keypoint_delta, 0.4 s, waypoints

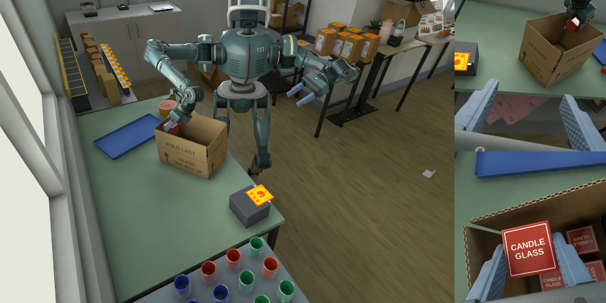R -235 700 954, -54 83 14, 44 15 88, 48. L 281 553 953, -82 49 -28, -33 -1 95, 70. Base. Camera 880, 1 66 75, 100 -1 0

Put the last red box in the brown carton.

R495599500502501504498499496 L500500500 B500500500
